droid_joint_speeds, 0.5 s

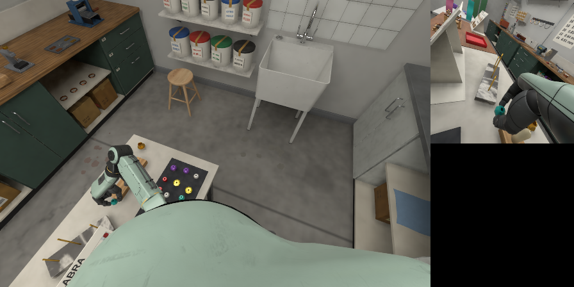R joints -22 22 73 40 -92 -71, 497 319 108, -17 2 -99, -14 99 4, 11, tips 20 34 149, 21 77 150, 8 53 81, -14 50 72. Torso joints 841. Base. Camera 97 -23 953, 53 -18 -83, -32 -95 0

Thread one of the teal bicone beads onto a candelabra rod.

[-0.41, 0.21, -0.19, -0.01, 0.15, 0.20, 1.00, 0.000, 0.000, 0.000, 0.000, 0.000, 0.000, 0.000, 0.000, 0.000, 0.000, 0.000, 0.000, 0.000, 0.000, 0.000, 0.000]
